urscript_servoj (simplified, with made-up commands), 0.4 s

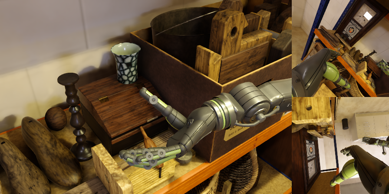R joints 20 85 -13 124 -103 14 53, 520 -292 303, 92 12 38, 17 74 -65, 96, tips 15 -12 123, 21 106 124, 4 106 125, -13 107 122, -28 104 102. L joints 28 28 -7 122 62 -70 73, 484 93 210, 6 -95 -31, -99 -10 10, 96, tips 15 12 123, 21 -106 124, 4 -106 125, -13 -107 122, -28 -104 102. Torso joints 371. Camera 425 80 630, 16 -80 -57, -98 -19 -2
right: servoj([0.3426, 1.4761, -0.2291, 2.1690, -1.7910, 0.2394, 0.9309])
right: rq_move(0)
right: set_thumb([0.015, -0.012, 0.123])
right: set_index([0.021, 0.106, 0.124])
right: set_middle([0.004, 0.106, 0.125])
right: set_ring([-0.013, 0.107, 0.122])
right: set_little([-0.028, 0.104, 0.102])
left: servoj([0.4843, 0.4811, -0.1170, 2.1316, 1.0820, -1.2149, 1.2687])
left: rq_move(0)
left: set_thumb([0.015, 0.012, 0.123])
left: set_index([0.021, -0.106, 0.124])
left: set_middle([0.004, -0.106, 0.125])
left: set_ring([-0.013, -0.107, 0.122])
left: set_little([-0.028, -0.104, 0.102])
set_torso([0.371])

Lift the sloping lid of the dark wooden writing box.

right: servoj([0.2292, 1.2663, -0.2569, 2.0649, -1.5394, -0.2394, 1.2939])
left: servoj([0.4857, 0.4809, -0.1169, 2.1315, 1.0826, -1.2158, 1.2694])
